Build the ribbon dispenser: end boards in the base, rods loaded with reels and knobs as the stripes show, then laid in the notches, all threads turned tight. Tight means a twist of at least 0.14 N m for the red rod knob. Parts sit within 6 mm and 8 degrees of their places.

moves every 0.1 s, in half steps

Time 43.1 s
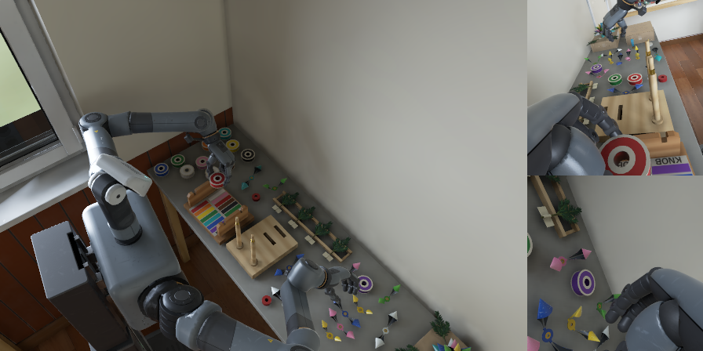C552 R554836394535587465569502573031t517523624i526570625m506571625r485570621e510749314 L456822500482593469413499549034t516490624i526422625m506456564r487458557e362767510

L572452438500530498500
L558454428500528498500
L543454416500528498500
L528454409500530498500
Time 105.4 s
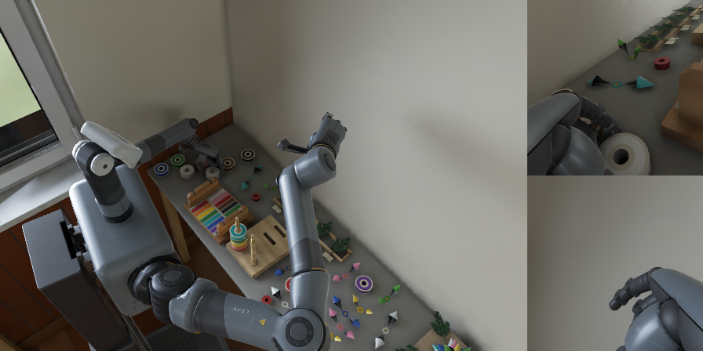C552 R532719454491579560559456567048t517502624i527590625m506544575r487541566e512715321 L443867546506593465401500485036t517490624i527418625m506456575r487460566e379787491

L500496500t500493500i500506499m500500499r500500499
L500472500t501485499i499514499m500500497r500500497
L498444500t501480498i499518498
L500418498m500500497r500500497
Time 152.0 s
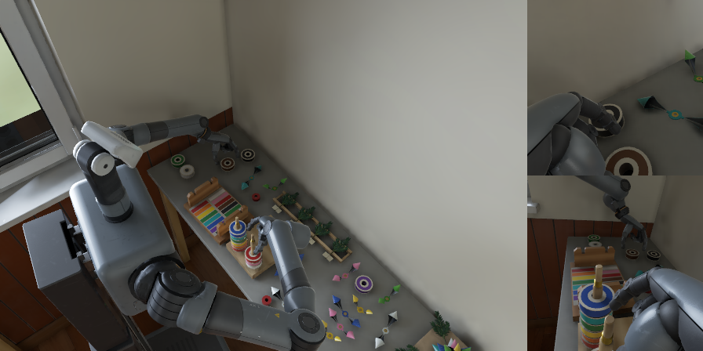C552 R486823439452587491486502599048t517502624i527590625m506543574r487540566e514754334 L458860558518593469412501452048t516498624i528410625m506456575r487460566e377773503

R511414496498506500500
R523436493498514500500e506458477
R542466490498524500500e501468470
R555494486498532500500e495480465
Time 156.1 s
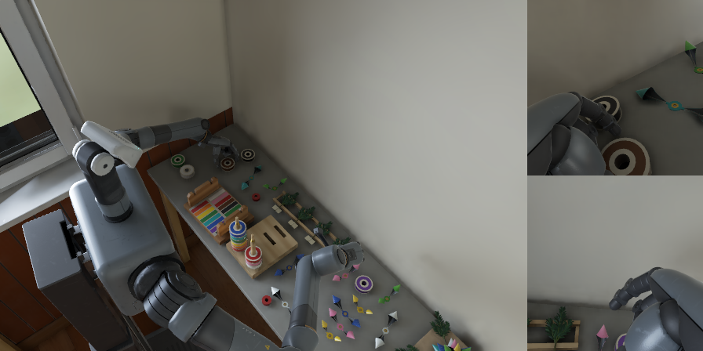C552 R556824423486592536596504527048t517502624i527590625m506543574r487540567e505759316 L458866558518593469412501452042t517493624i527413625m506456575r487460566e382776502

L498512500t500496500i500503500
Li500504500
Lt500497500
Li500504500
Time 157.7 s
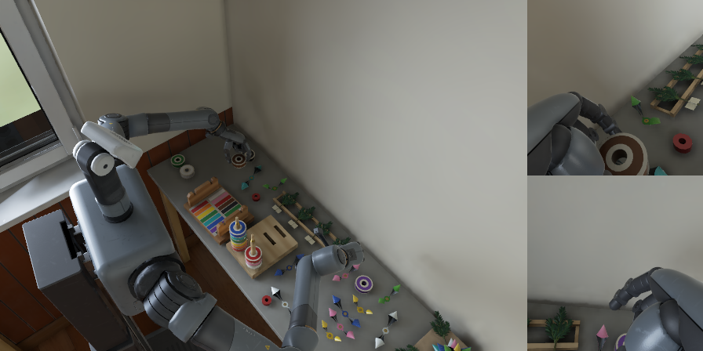C552 R556824423486592536596504527048t517502624i527590625m506543574r487540567e505759316 L473839538507594465402501482033t515487623i527419625m506456566r487459558e374765507

L557444430498534500500e528484514
L557444430500534500500t505480498m500499498r500499499
L557442430500534500500
L558444428498534500500
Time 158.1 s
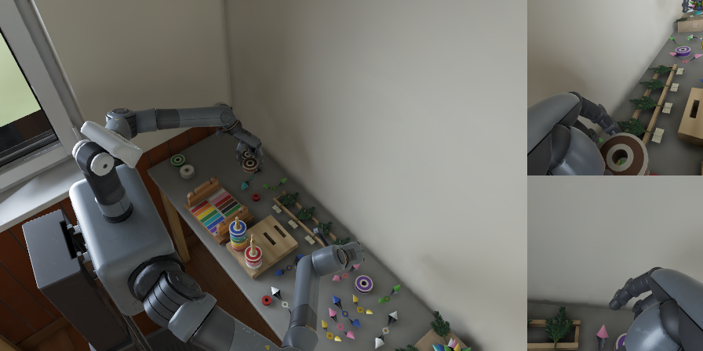C552 R556824423486592536596504527048t517502624i527590625m506543574r487540567e505759316 L485827522497594465400500508034t516487624i527419625m506455563r487458557e381762510

L560442428498534500500
L560442428500534500500
L557444430500534500500
L555444430500534500500
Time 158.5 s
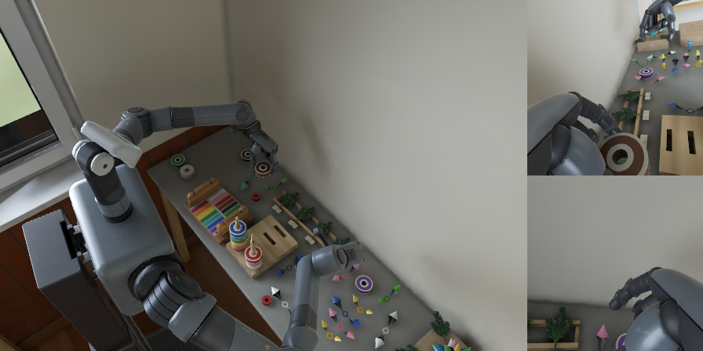C552 R556824423486592536596504527048t517502624i527590625m506543574r487540567e505759316 L497814506488593467406500534034t516487624i527419625m506455563r487458557e394762511

L555444432500532500500
L554446427500532500500
L546450424498534500500
L527464419498534500500e554492492
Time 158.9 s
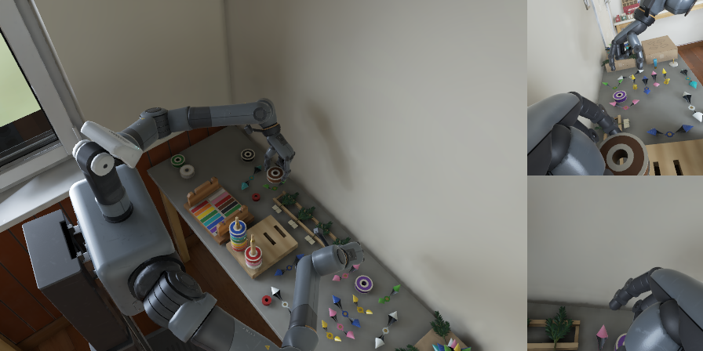C552 R556824423486592536596504527048t517502624i527590625m506543574r487540567e505759316 L507803490480593471418500557034t516487624i527419625m506455563r487458557e409761509

L505478414500534500500
L481492410500532500500
L466502408500532500500
L458508405498532500500
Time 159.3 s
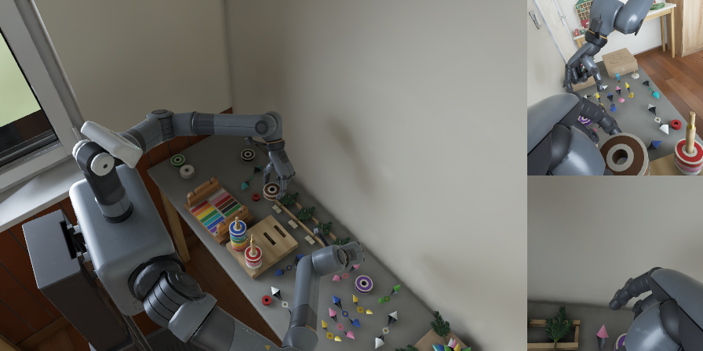C552 R556824423486592536596504527048t517502624i527590625m506543574r487540567e505759316 L504802472474594476432500574034t516487624i527419625m506455563r487458557e413762508

L456510404498534500500
L456510404500534500500
L460510405500532500500
L461516409500530502500
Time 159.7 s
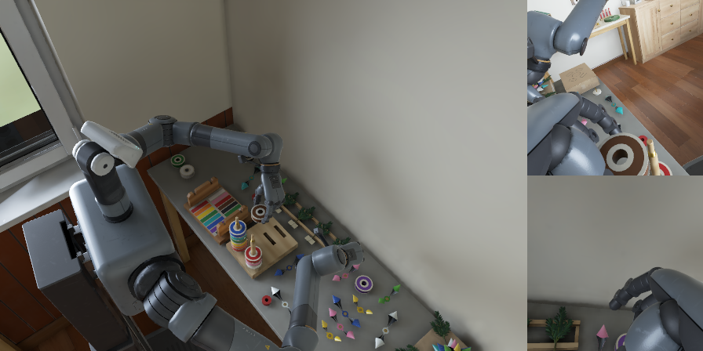C552 R556824423486592536596504527048t517502624i527590625m506543574r487540567e505759316 L493805449468594484456500590034t516487624i527419625m506455563r487458557e414766506

L466520420500526502500
L474526443498520500500
L485528467498512500500e507508493
L494518485
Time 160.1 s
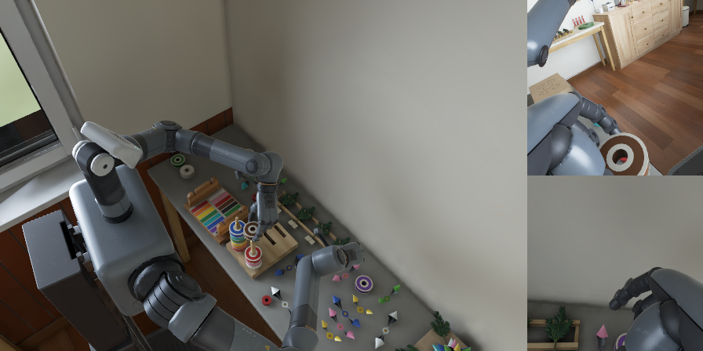C552 R556824422486592536596504527048t517502624i527590625m506543574r487540567e505759316 L487810438466593488468500595034t516487624i527419625m506455563r487458557e417769503

hold
L500500500500500500500
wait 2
L498506500
L498514500502500500500
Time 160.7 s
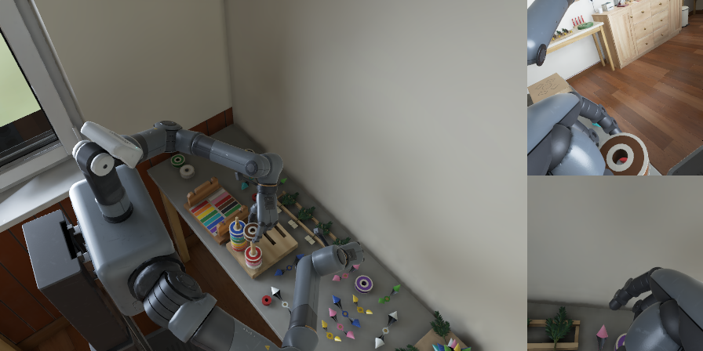C552 R556824423486592536596504527048t517502624i527590625m506543574r487540567e505759316 L487811438466593488468500595034t516487624i527419625m506455563r487458557e417769502

L498522500504500501500
L500530500
L500538500
L500542500
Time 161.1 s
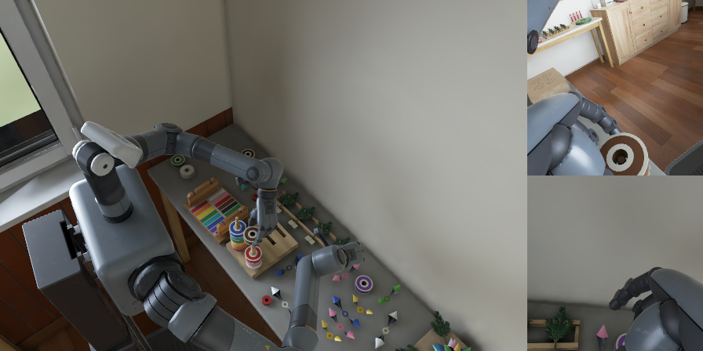C552 R556824423486592536596504527048t517502624i527590625m506543574r487540567e505759316 L487818438466593490468498595034t516487624i527419625m506455563r487458557e417771501

L498550500
L498554500
L500560502
L500564500
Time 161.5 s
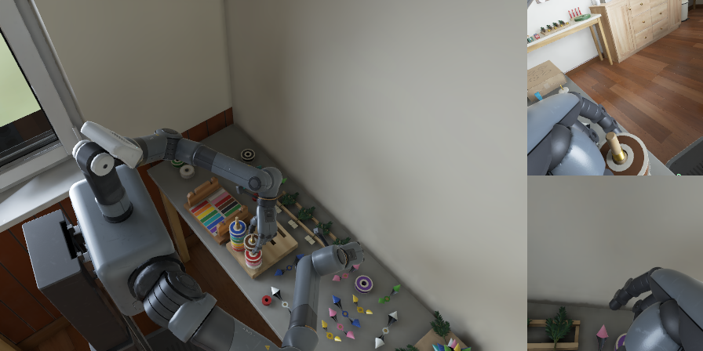C552 R556824423486592536596504527048t517502624i527590625m506543574r487540567e505759316 L487830438466593490468498595034t516487624i527419625m506455563r487458557e417775498

L500560500
L500554500t503485498i499516498r500499500
L500538500t501495500i499505500
L500524500t500501500i500499500r500501500
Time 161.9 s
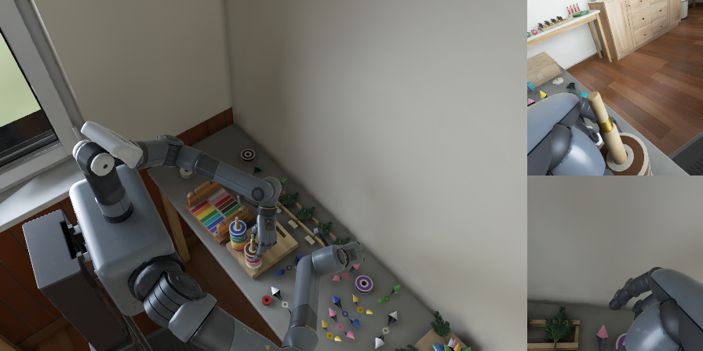C552 R556824423486592536596504527048t517502624i527590625m506543574r487540567e505759316 L487841438465593490468498595034t517488624i527419625m506455563r486458557e417779495

L500512500t500501500i500499500r500501500
Lt500502500i500498500
Lt500502500i500498500
Lt500506500i500495500m500500502r500500502
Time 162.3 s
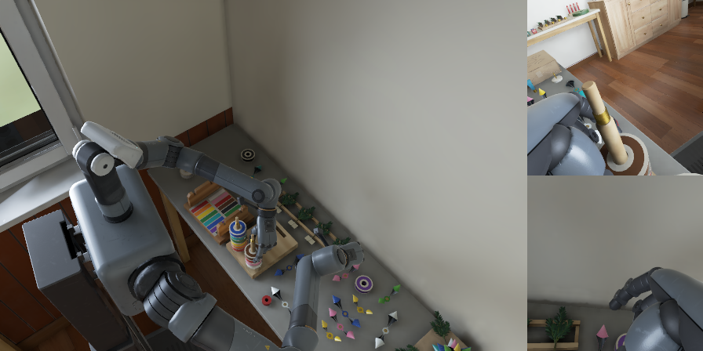C552 R556824423486592536596504527048t517502624i527590625m506543574r487540567e505759316 L487843438466593490468498595038t516490624i527416625m506455563r487458557e417779495

Lt501508500i501493500m500501506r500501505
Li500495500m500502507r500502506
R502502498 L498494500t500503500m500501507r500501506
R513514496500508500500 L498474500m500500506r500500505
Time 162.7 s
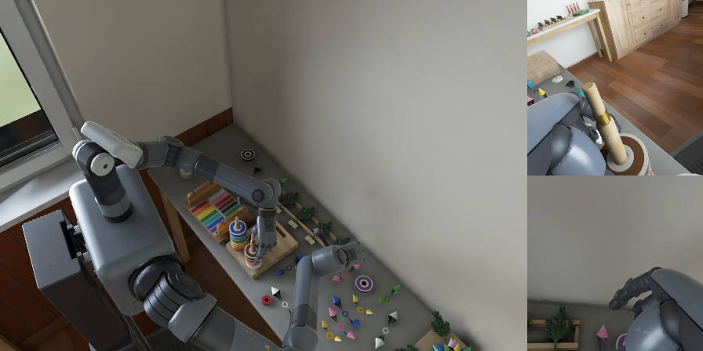C552 R556824422486592536596504527048t517502624i527590625m506543574r487540567e505759316 L487842438466593490468498595048t517498624i528410625m506457570r487460563e417779495

R523530493498516500500 L500448500
R536546489498522498500 L502424500r500500502
R547556487498528498500 L500408500
R551560485498532498500 L500404500
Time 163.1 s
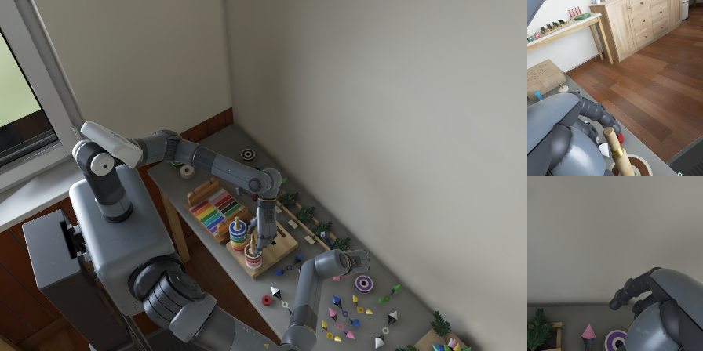C552 R564833420492593537599504511048t517502624i527590625m506543574r487540567e504766320 L487827438466594490468498595048t517498624i528410625m506456574r487460566e416775499

R551562485499532496500e492540539 L503408507500498500500
R548562487499530496500 L507426517500490502500e499470522
R546562489498528498500 L512446530500482502500
R536564491498522498500 L515470545500474500500m500500501
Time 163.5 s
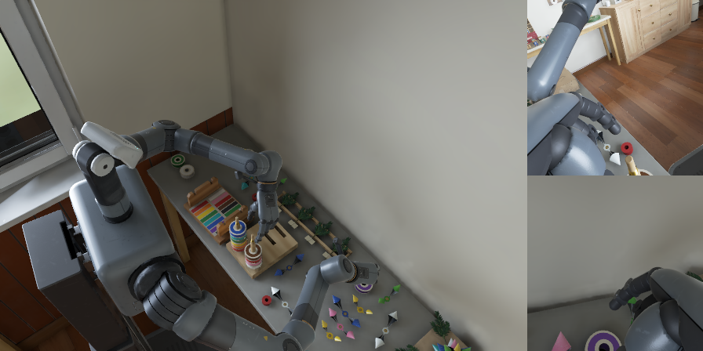C552 R575847417502593536599502489048t517502624i527590625m506543574r487540567e502774330 L489810442467594488461498592048t517498624i528410625m506456574r487460566e416768504

R527566494500518498500 L520490556500468500500
R517558495500512498500 L521498562500466500500
R507546497 L523500562500466500500
R502528498 L525500562500464500500
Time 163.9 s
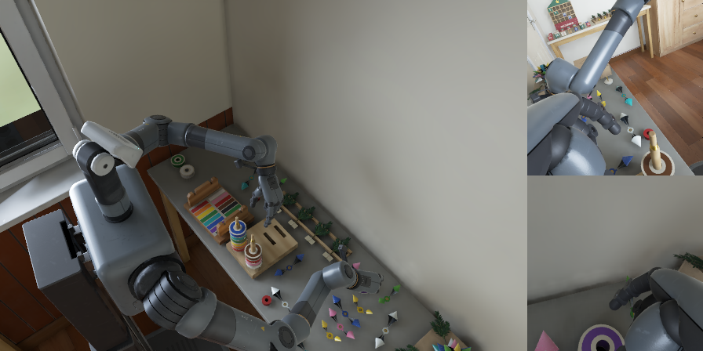C552 R579860416506593536598501480048t517502624i527590625m506543574r487540567e499780339 L494809454471594480439498579048t517498624i528410625m506456575r487460566e409767507

L525500562500464500500
R500498500 L521500562500464498500
L519502562500464498500
L515504559500464500500
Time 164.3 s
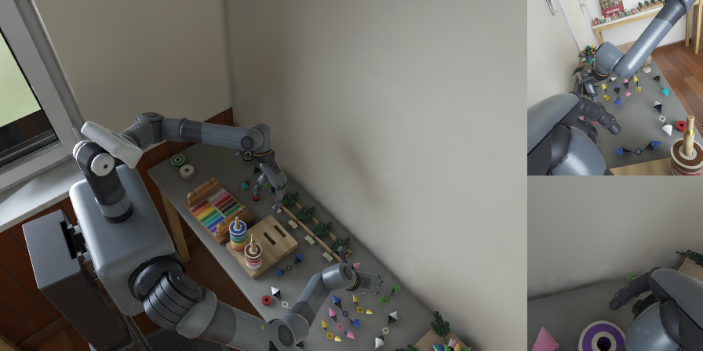C552 R579861416506593536598501480048t517502624i527590625m506543574r487540567e499781340 L499809468478594473420499559048t517498624i528410625m506456575r487460566e403765509

L507510560500464500500
L497516560500464498500
L487520559500464498500
L479524558500464500500
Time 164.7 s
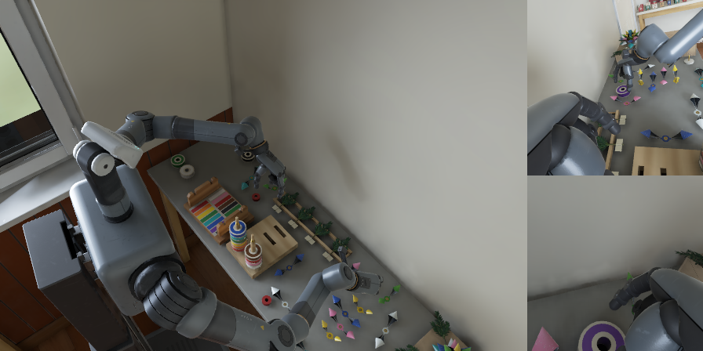C552 R579861416506593536598501480048t517502624i527590625m506543574r487540567e499781340 L500812481487594467406499535048t517498624i528410625m506456575r487460566e395765510

L475526557500464500500e449488504
L475526557500464500500
L477526557502464500500
L477526555502466498500
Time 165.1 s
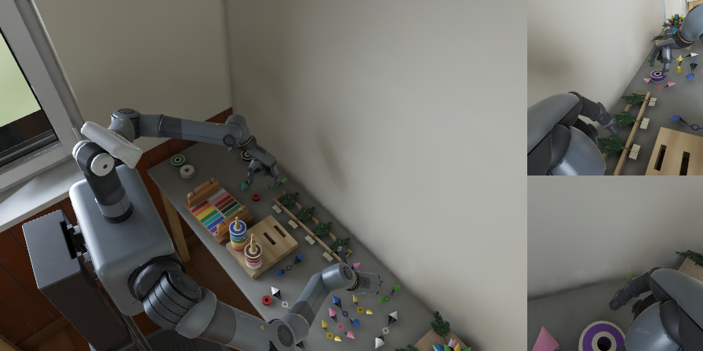C552 R579861416506593536598501480048t517502624i527590625m506543574r487540567e499781340 L495818494496594465400499508048t517498624i528410625m506456575r487460566e384763510

L477526555500466498500
L477528557500464500500
L477528557500464500500
L477526555500464500500
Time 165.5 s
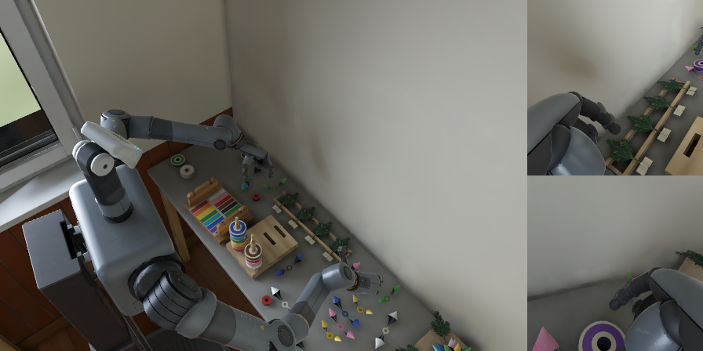C552 R579861416506593536598501480048t517502624i527590625m506543574r487540567e499781340 L491823505505594465401499484048t517498624i528410625m506456575r487460566e376762509

L477526557500464500500
L477526557502464500500
L477528555502464500500
L477526555500464498500
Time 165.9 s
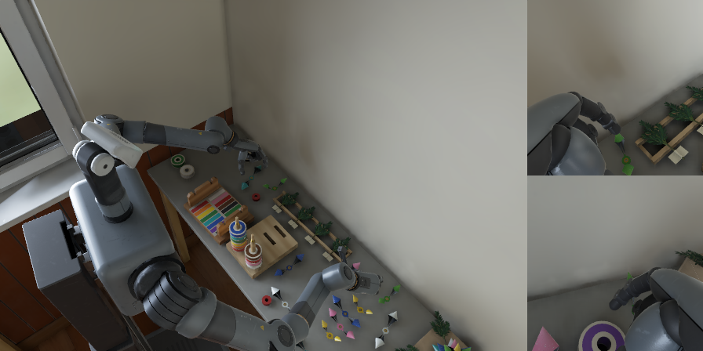C552 R579861416506593536598501480048t517502624i527590625m506543574r487540567e499781340 L486829519516594468411499455048t517498624i528410625m506456575r487460566e370765506

L477526555500464498500
L478526553500464500500
L478526551502466500500
L481522544502472500500
